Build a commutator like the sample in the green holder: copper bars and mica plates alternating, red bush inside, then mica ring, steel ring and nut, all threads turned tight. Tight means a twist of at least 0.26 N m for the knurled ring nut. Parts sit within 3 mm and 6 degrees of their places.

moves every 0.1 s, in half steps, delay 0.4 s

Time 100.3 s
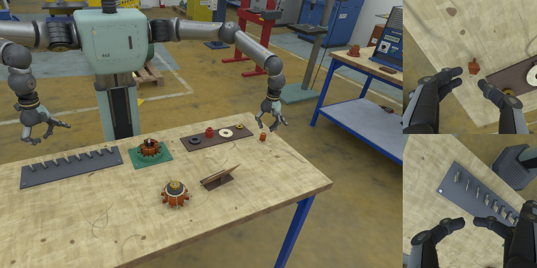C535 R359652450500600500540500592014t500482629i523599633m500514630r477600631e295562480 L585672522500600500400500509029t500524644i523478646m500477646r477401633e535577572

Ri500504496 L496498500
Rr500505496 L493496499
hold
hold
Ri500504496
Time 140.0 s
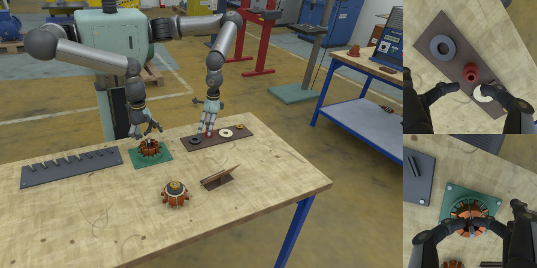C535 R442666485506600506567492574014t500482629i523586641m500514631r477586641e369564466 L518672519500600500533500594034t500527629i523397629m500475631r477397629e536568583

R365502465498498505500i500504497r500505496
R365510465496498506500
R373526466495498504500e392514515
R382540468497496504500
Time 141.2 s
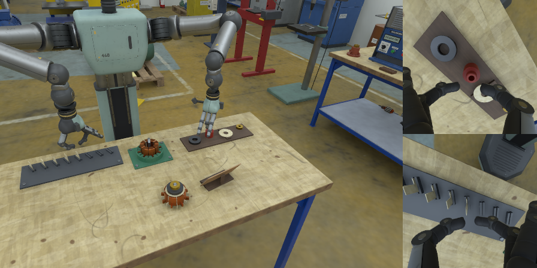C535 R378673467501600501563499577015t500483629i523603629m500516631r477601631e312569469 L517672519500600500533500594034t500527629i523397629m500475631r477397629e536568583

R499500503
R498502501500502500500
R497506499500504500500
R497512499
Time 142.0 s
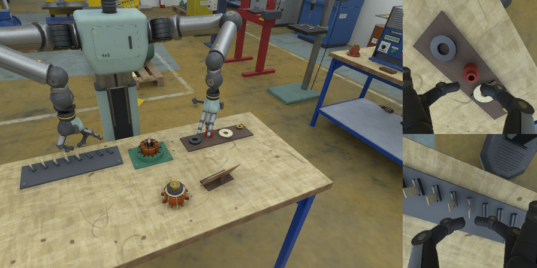C535 R378675467500600500565500576015t500483629i523603629m500516631r477603629e312570468 L517672519500600500533500594034t500527629i523397629m500475631r477397629e536568583

R499512503m500495500
R499506503m500495500
Rt500504500m500495500
Rm500495500
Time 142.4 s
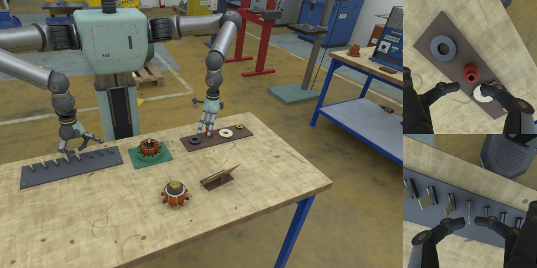C535 R378680467500600500565500576012t500484629i523603629m500514631r477603629e313573468 L517672519500600500533500594034t500527629i523397629m500475631r477397629e536568583

Rt500504500m500495500
Rt500504500
Rt500499500m500499499
Rt500501499i500498502m500496497r500498502
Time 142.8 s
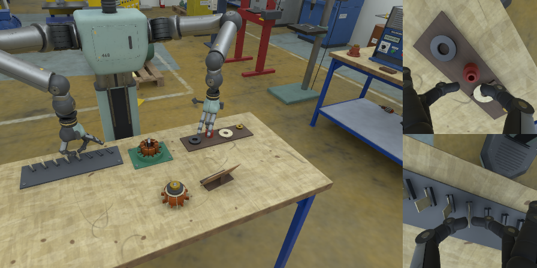C535 R378681467500600500565500576002t500489629i523603629m500508631r477603629e313573467 L517672519500600500533500594034t500527629i523397629m500475631r477397629e536568583

Rt500502497i500494505m500493495r500495505
Rr500494505
Rt500503498i500494505m500494497r500494505
R498496501i500494505r500494505
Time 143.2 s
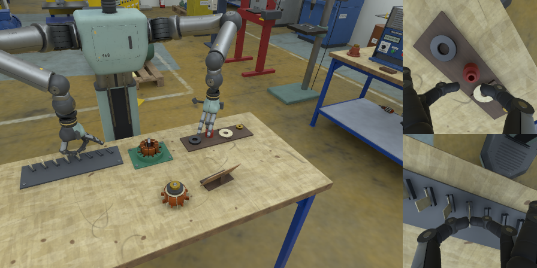C535 R378681467500600500565500576000t500489629i523603629m500506631r477602629e313573467 L517672519500600500533500594034t500527629i523397629m500475631r477397629e536568583

R498488501i500494505r500494505
R501478502i500493505r500493505e501482502
R506458504500498500500
R514438506500494500500
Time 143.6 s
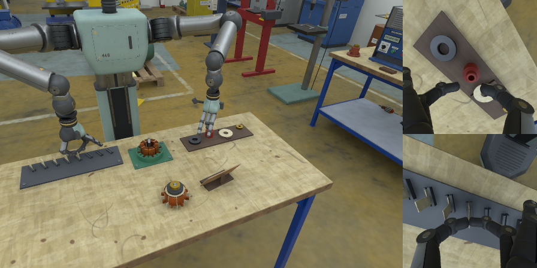C535 R378681467500600500565500576000t500490628i523596635m500505630r477596635e313573467 L517672519500600500533500594034t500527629i523397629m500475631r477397629e536568583

R538426510500486500500i500498501r500497502
R563424516499478503500i500497501r500496502
R592438520499470503500e596452482
R616458524500464500500i500496502e618458483
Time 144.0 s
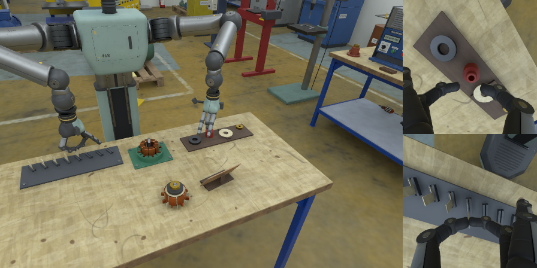C535 R379672467500600500563500578000t500490628i523589640m500505630r477589640e313568468 L517672519500600500533500594034t500527629i523397629m500475631r477397629e536568583

R629478529500458500500i500494503r500496502
R630494530498456501500
R633504531500456500500i500495502r500496502
R628512529500458500500i500496502r500497501e636504514
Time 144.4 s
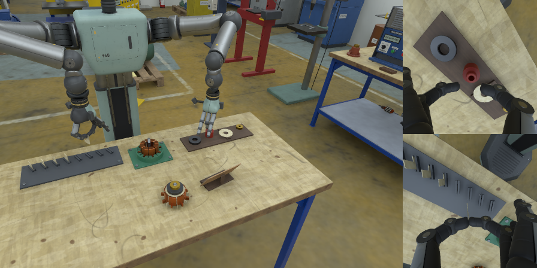C535 R399659471500600499545501590000t500490628i523585641m500505630r477585642e331558466 L517672519500600500533500594034t500527629i523397629m500475631r477397629e536568583

R610522525499464498500e617506521
R589524519499470498500r500497501e595514521
R557520512499480498500
R533514508499486498500
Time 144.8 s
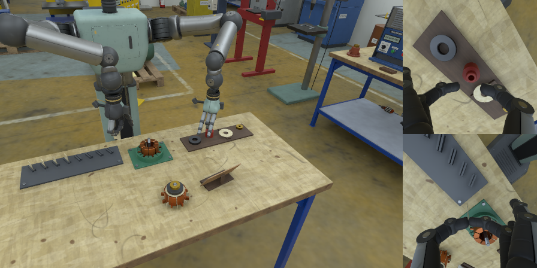C535 R427660478499600499514501599000t500490628i523579644m500505630r477581644e362557466 L518672519500600500533500594034t500527629i523397629m500475631r477397629e536568583

R512506503
hold
hold
hold
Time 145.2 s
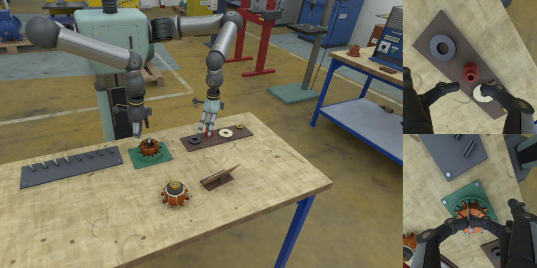C535 R443664481500600498496501600000t500490628i523578645m500505630r477578645e377559470 L518672519500600500533500594034t500527629i523397629m500475631r477397629e536568583

hold
hold
hold
R496498502504500498500
R498498501508500498500
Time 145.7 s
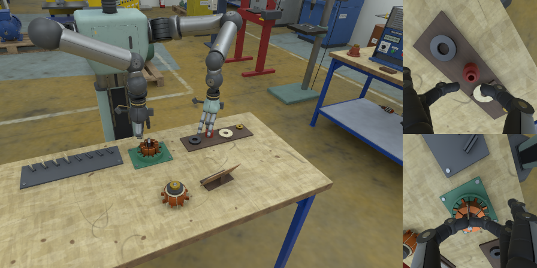C535 R443665481500600498496502600000t500490628i523578645m500505630r477578645e377560470 L518672519500600500533500594034t500527629i523397629m500475631r477397629e536568583

R497500499511500499500
R497502499513500500500
R496504502
R496510502504500500500
R496518502
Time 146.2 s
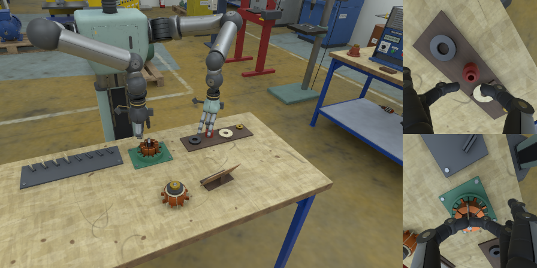C535 R443665481501600502496498600000t500490628i523578645m500505630r477578645e376561469 L518672519500600500533500594034t500527629i523397629m500475631r477397629e536568583

R498522501
R498526501
R498526501
R496522502
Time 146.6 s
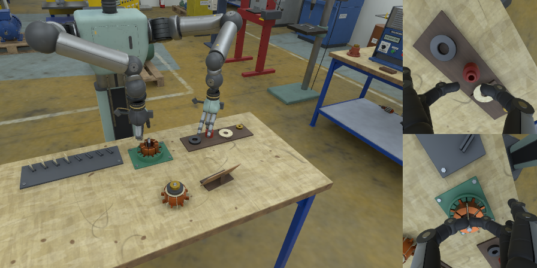C535 R443667481500600508496492600000t500490628i523578645m500505630r477578645e375563468 L518672519500600500533500594034t500527629i523397629m500475631r477397629e536568583

R496516502
R496510502499500498500
hold
R498500501
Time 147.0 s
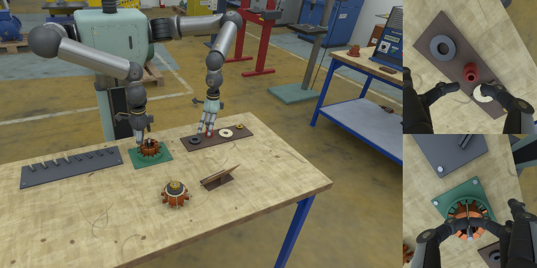C535 R443672481500600508496492600000t500490628i523578645m500505630r477578645e376567468 L518672519500600500533500594034t500527629i523397629m500475631r477397629e536568583

hold
hold
hold
Rt500502499m500498499
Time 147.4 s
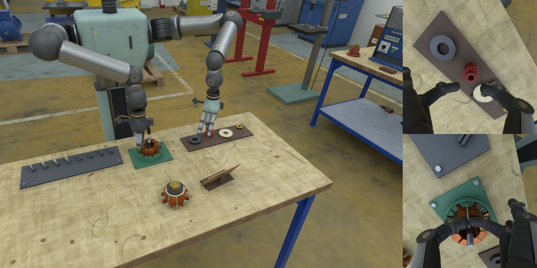C535 R443674481501600508496492600000t500490628i523578645m500505630r477578645e376568468 L518672519500600500533500594034t500527629i523397629m500475631r477397629e536568583

R496500502t500499500m500499500
Rm500501500
Rt500499500
R498498501t500499500m500501500
R498494501t500498500m500501500
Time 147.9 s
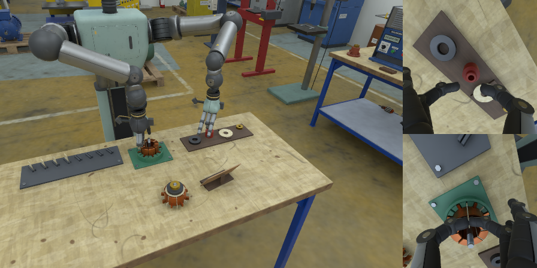C535 R443675481501600508496492600000t500490628i523578645m500505631r477578645e376568468 L518672519500600500533500594034t500527629i523397629m500475631r477397629e536568583

R496480502t500494500i500502499m500506499r500502499
R491464500500502500500t500493500i500513493m500509500r500512494
R475446494498506501500t500495500i500514492m500508500r500514492
R454438491498512501500t500498500i500514492r500514492
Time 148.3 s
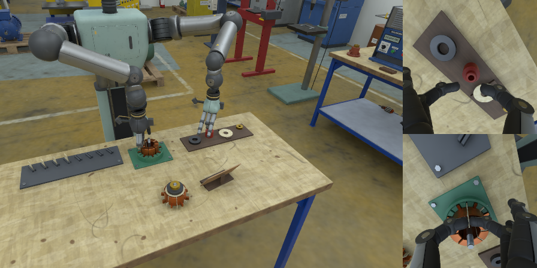C535 R443674481501600508496492600001t500488629i523578645m500507631r477578645e376568468 L518672519500600500533500594034t500527629i523397629m500475631r477397629e536568583

R424448486498520501500i500513491r500513491e426466489
R398470478499528503500i500511492r500511492e407476487
R380486472497534504500i500507494r500507494
R367496469496536502500i500504496
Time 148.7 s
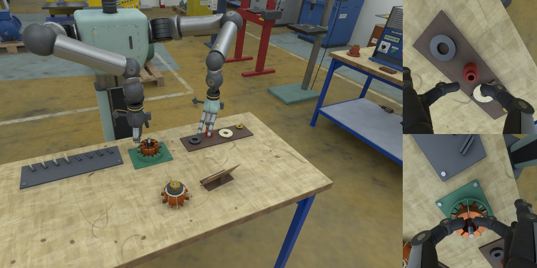C535 R438664480501600507500493600015t500482629i523591638m500515631r477591638e370562467 L518672519500600500533500594034t500527629i523397629m500475631r477397629e536568583

R365498470496536502500i500502498r500501499
R366502471497538504500i500504496e376508511
R364514470497538504500i500503498e374514521
R371526471496536502500r500504496e380526527
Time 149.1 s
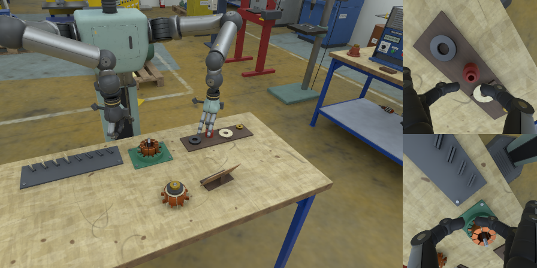C535 R414660474501600504524496597015t500482628i523600632m500515631r477600632e345559464 L518672519500600500533500594034t500527629i523397629m500475631r477397629e536568583

R383540474496532502500i500503497e398538527
R401550479496528502500i500502498e419540526
R430546485498518501500
R458532491498510501500
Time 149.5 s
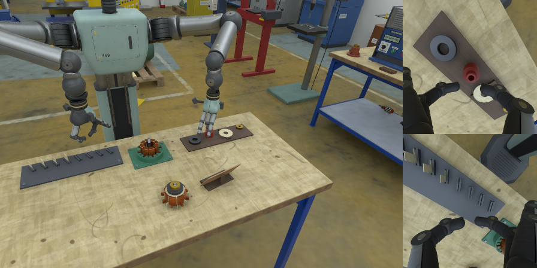C535 R385663467501600502550498586015t500482629i523601631m500515631r477600631e317563468 L517672519500600500533500594034t500527629i523397629m500475631r477397629e536568583

R482516495498506501500
R496504500
hold
hold
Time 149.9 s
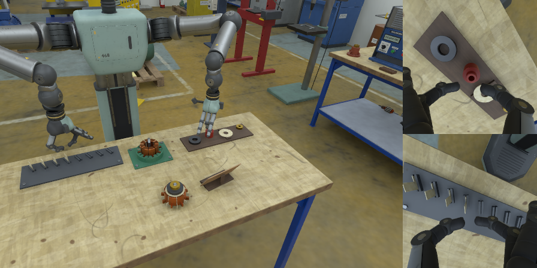C535 R369673463500600500563499578015t500482629i523602629m500515631r477600632e303570473 L517672519500600500533500594034t500527629i523397629m500475631r477397629e536568583

hold
R499502503500502500500
R498506501
R498514501
R499520503
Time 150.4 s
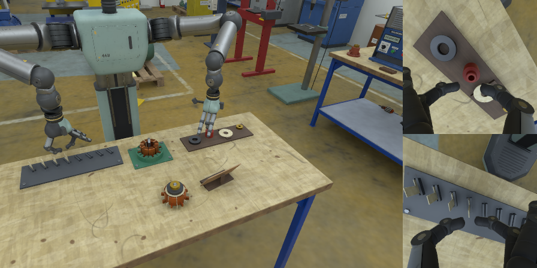C535 R368673462500600500564500577015t500482629i523603629m500515631r477600632e302570473 L517672519500600500533500594034t500527629i523397629m500475631r477397629e536568583

R499522503
R501522502t500502500m500498500r500503497
R500518500t500505500m500495500
R498512501
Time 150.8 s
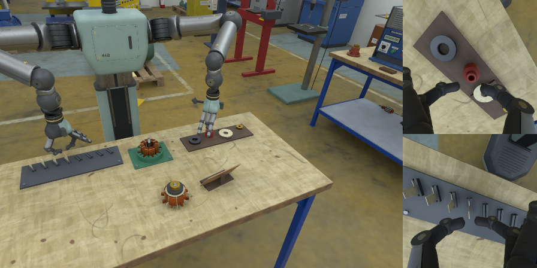C535 R368676462500600500564500577015t500482629i523603629m500515631r477600632e303572473 L517672519500600500533500594034t500527629i523397629m500475631r477397629e536568583

Rt500504500m500495500r500503497e499512498
R499500503t500503500m500495500
Rt500503500m500495500
Rt500504500m500495500
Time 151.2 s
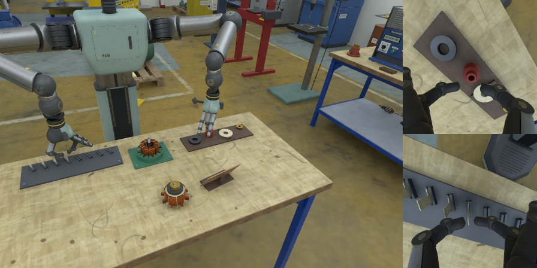C535 R368680462500600500564500576010t500485629i523603629m500513631r477599632e304574472 L517672519500600500533500594034t500527629i523397629m500475631r477397629e536568583

Rt500504500m500496500
Rt500502500m500499500
Rt500500499i500499501m500497498r500503497
Rt500502498i500494505m500494496r500500499
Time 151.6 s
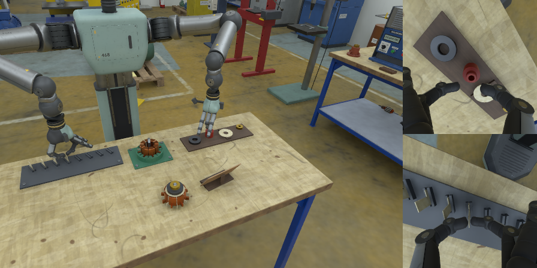C535 R368681462500600500564500577001t500488629i523603629m500507631r477599632e303575472 L517672519500600500533500594034t500527629i523397629m500475631r477397629e536568583

Rm500493495r500496503
Rt500503498i500494505m500493496r500495504
Ri500494505m500494497r500496503
R498490501t500503498i500494505r500497502
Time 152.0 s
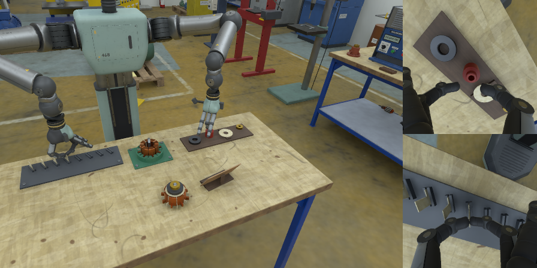C535 R368681462500600500564500577000t500490629i523602629m500506631r477598633e303575472 L517672519500600500533500594034t500527629i523397629m500475631r477397629e536568583

R501476502i500493505
R505456502500498500500i500494504
R513438505500492500500
R537424509498478501500i500496502r500502499
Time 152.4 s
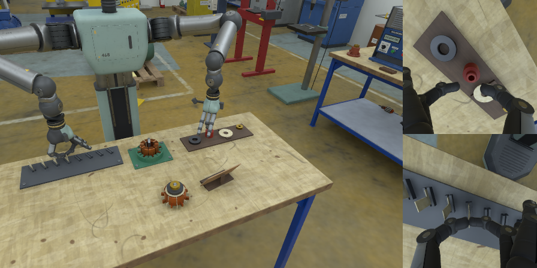C535 R368681462500600500564500577000t500490629i523595636m500505630r477591639e303575472 L517672519500600500533500594034t500527629i523397629m500475631r477397629e536568583

R563422512498464501500
R592434516501448502500i500496502e590436474
R614454520501436502500i500495502e619434471
R629472522500428500500e632454474
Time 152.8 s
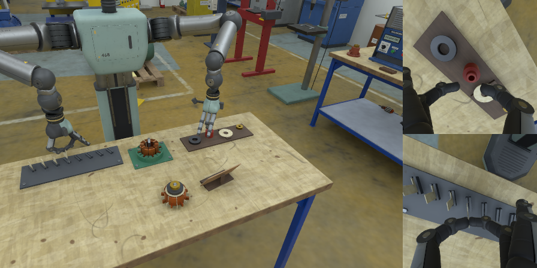C535 R370670463500600500561500580000t500490628i523588640m500505630r477587641e304569472 L517672519500600500533500594034t500527629i523397629m500475631r477397629e536568583

R633488522500424500500i500495502e636476479
R633498522500422500500i500496502e641486488
R631502523499424498500e636490501
R631510523499424498500e636498510
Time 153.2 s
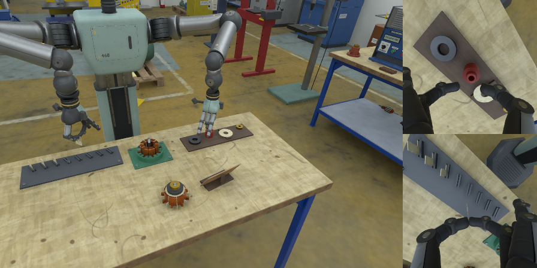C535 R392658466500600499523501597000t500490628i523583643m500505630r477589640e327557467 L517672519500600500533500594034t500527629i523397629m500475631r477397629e536568583

R624518522500428500500e624514513
R607526519499438498500e607526515
R579530513499454498500
R548524508499470498500
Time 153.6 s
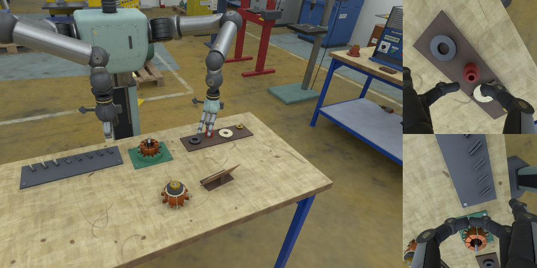C535 R422658471500600499465501594000t500490628i523578645m500505630r477589640e358554467 L518672519500600500533500594034t500527629i523397629m500475631r477397629e536568583

R522512505499484498500
R507504501
hold
R498498501499500498500
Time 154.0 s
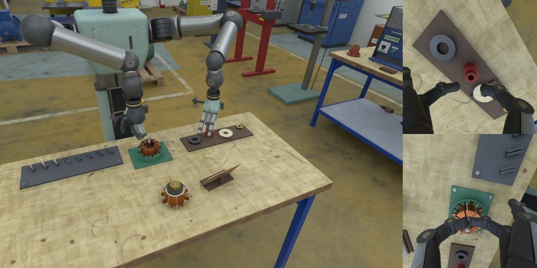C535 R444664475500600499430501571000t500490628i523578645m500505630r477589640e377559470 L518672519500600500533500594034t500527629i523397629m500475631r477397629e536568583

hold
R496498502
hold
hold
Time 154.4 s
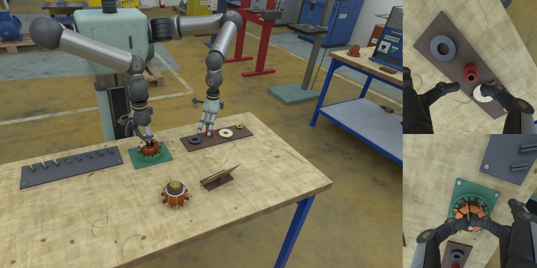C535 R446665475501600499426501568000t500490628i523578645m500505630r477589640e378559470 L517672519500600500533500594034t500527629i523397629m500475631r477397629e536568583

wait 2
R497498499504500503500
R496498500507500505500
R496500500510502506500
R496500500511502508500
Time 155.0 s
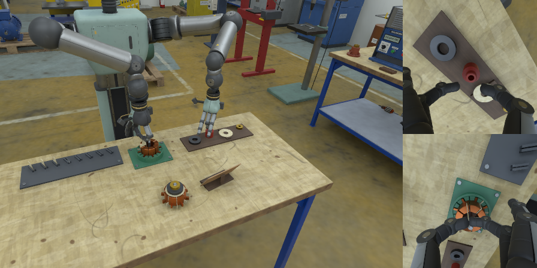C535 R446665475501600499426502568000t500490628i523578645m500505630r477589640e378559470 L518672519500600500533500594034t500527629i523397629m500475631r477397629e536568583

R495502498508500507500
R496508500
R496516502
R496520502
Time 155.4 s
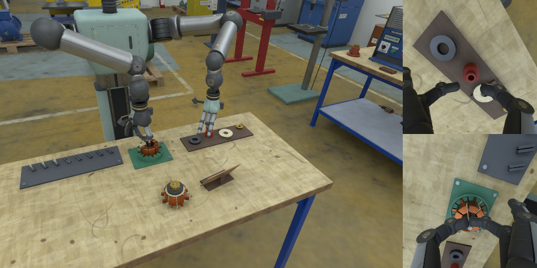C535 R445665475497600504427495568000t500490628i523578645m500505630r477589640e380560471 L518672519500600500533500594034t500527629i523397629m500475631r477397629e536568583

R498524501
R498526501
R498524501
R498520501
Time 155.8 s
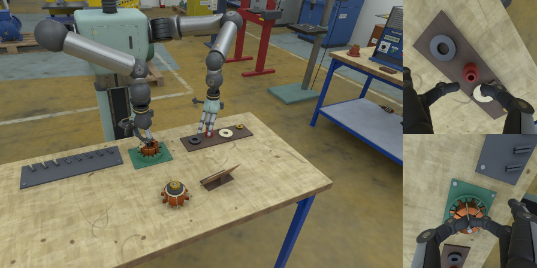C535 R445668475495600507427491568000t500490628i523578645m500505630r477589640e381563471 L518672519500600500533500594034t500527629i523397629m500475631r477397629e536568583

R496512502
R496506500
hold
hold
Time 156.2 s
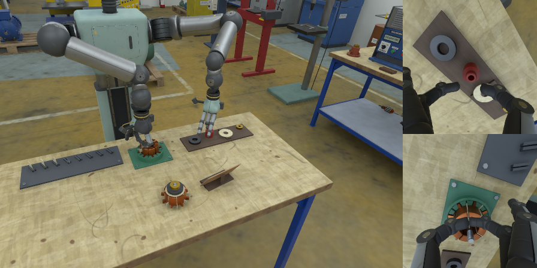C535 R445673475495600507427491568000t500490628i523578645m500505630r477589640e382566471 L518672519500600500533500594034t500527629i523397629m500475631r477397629e536568583

hold
Rt500501499m500497498
R498500501t500500499m500499500
Rt500499500m500501500
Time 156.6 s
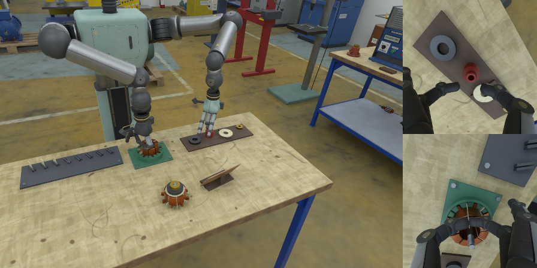C535 R445675475495600507427491568000t500490628i523578645m500505630r477589640e382567470 L518672519500600500533500594034t500527629i523397629m500475631r477397629e536568583

hold
R496498502t500499500m500501500
R496494502t500498500m500501500
R496480502500502500500t500494500i500502499m500506499r500501499
R492462502500504500500t500492500i500513493m500509499r500507495
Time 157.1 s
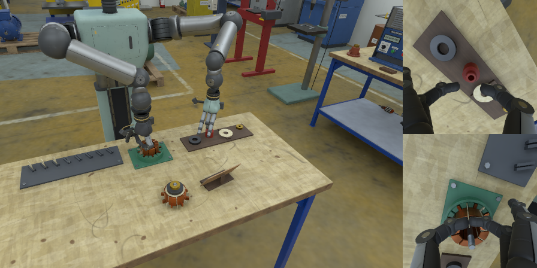C535 R445675475495600507427491568000t500489628i523578645m500506631r477589640e383567470 L518672519500600500533500594034t500527629i523397629m500475631r477397629e536568583

R477444498500510500500t500494500i500514492m500508500
R454434493498520501500t500498501i500514492r500508494
R425446487496536502500i500513491r500506495
R398464483496548500500i500511492e401478479
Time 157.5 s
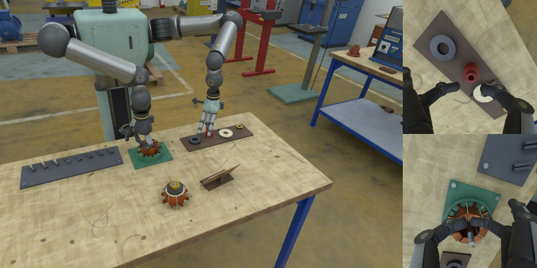C535 R444671475495600507428491569008t500485628i523581644m500511630r477590639e381564470 L518672519500600500533500594034t500527629i523397629m500475631r477397629e536568583

R379482479496558500500t500501500r500504497
R367494478495564503500i500504496
R362498476495568503500r500504496
R364500477496568500500i500501499r500503497e365510505
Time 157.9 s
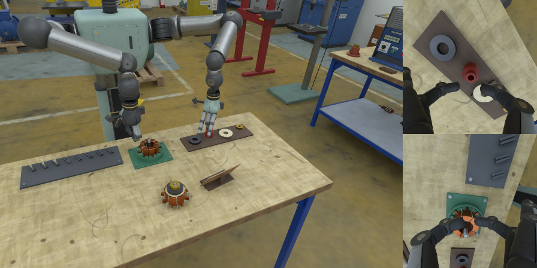C535 R430660472496600506447493585015t500482629i523598633m500515630r477597634e364558467 L518672519500600500533500594034t500527629i523397629m500475631r477397629e536568583

R363502478496568500500
R364504477496566500500i500503498
R364520477496566500500i500504496r500501499
R371536478496564500500i500502498
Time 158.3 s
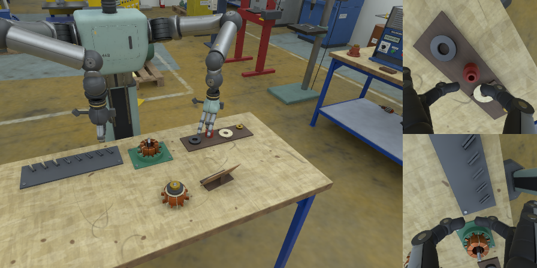C535 R401659466498600504495496600015t500483629i523599632m500515630r477601631e334559465 L517672519500600500533500594034t500527629i523397629m500475631r477397629e536568583

R391550482497554499500e415540539
R415554485497542499500
R445542491498528501500
R470526497498516501500
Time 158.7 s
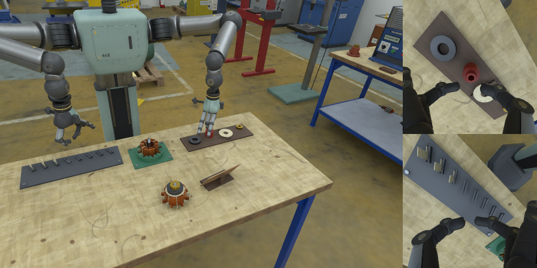C535 R372663461500600501543499590015t500483629i523602629m500515630r477602629e305567473 L517672519500600500533500594034t500527629i523397629m500475631r477397629e536568583

R488512499
hold
hold
hold
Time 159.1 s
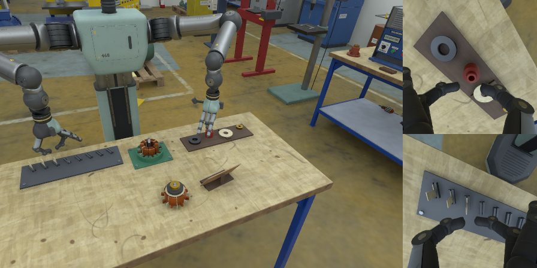C535 R359673458500600500563500578015t500483629i523602629m500515630r477602629e294573478 L517672519500600500533500594034t500527629i523397629m500475631r477397629e536568583

hold
hold
R501498502
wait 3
R498500501500502500500
R497506499
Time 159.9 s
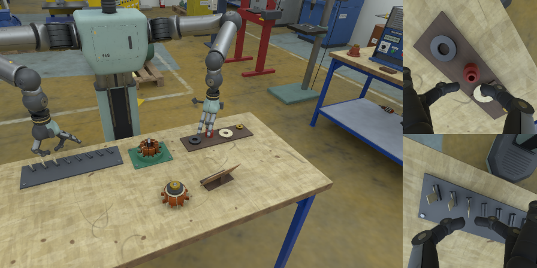C535 R359673458500600500563500577015t500483629i523602629m500515630r477602629e294573478 L517672519500600500533500594034t500527629i523397629m500475631r477397629e536568583

R498514501500502500500
R499518503
R501522502
R500522500t500502500m500499500
R498518501t500505500m500495500
